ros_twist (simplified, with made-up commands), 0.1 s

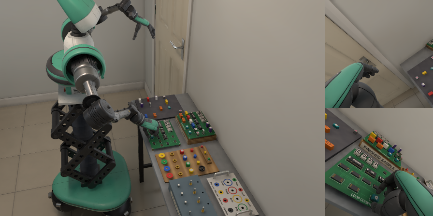R 335 -269 24, 7 1 -100, 100 -4 7, 10, tips 15 29 125, 15 65 126, 7 43 71, -10 41 61, -21 39 56. L 400 201 390, 0 0 -100, -100 0 0, 96, tips 15 12 123, 21 -106 124, 4 -106 125, -13 -107 122, -28 -104 102. Base. Camera 30 -1479 1119, 23 77 -59, 96 -27 2

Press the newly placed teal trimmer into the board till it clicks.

right_twist: {linear: {x: 0.009, y: 0.000, z: 0.051}, angular: {x: 0.09, y: -0.02, z: 0.17}}
right_gripper: {position: 0.011}
right_thumb: {thumb_x: 0.000, thumb_y: 0.000, thumb_z: 0.000}
right_index: {index_x: 0.000, index_y: 0.000, index_z: 0.000}
right_middle: {middle_x: 0.000, middle_y: -0.012, middle_z: 0.018}
right_ring: {ring_x: 0.000, ring_y: 0.000, ring_z: 0.000}
right_little: {little_x: 0.000, little_y: 0.000, little_z: 0.000}
left_twist: {linear: {x: 0.000, y: 0.000, z: 0.000}, angular: {x: 0.00, y: 0.00, z: 0.00}}
left_gripper: {position: 0.096}
left_thumb: {thumb_x: 0.000, thumb_y: 0.000, thumb_z: 0.000}
left_index: {index_x: 0.000, index_y: 0.000, index_z: 0.000}
left_middle: {middle_x: 0.000, middle_y: 0.000, middle_z: 0.000}
left_ring: {ring_x: 0.000, ring_y: 0.000, ring_z: 0.000}
left_little: {little_x: 0.000, little_y: 0.000, little_z: 0.000}
cmd_vel: {linear: {x: 0.000, y: 0.000}, angular: {z: 0.00}}
